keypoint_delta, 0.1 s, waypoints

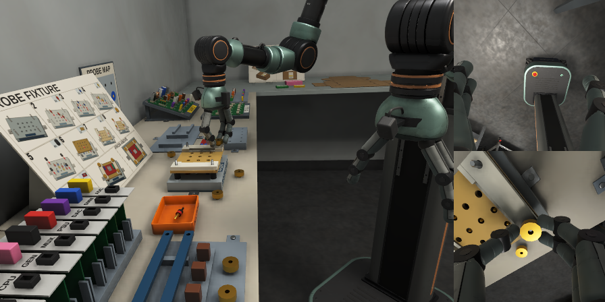R -38 266 817, 0 100 0, 64 0 77, 21, tips 0 -20 145, 12 17 146, -12 18 146. L 250 234 424, 0 100 0, -61 0 79, 126, tips 0 75 145, 12 -74 147, -12 -74 147. Base. Camera 348, -2 35 94, 100 5 0

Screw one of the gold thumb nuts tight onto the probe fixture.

R501500500521500486478500513t500498500i500502500m500501500 L500500500499500499499500499 B500500500
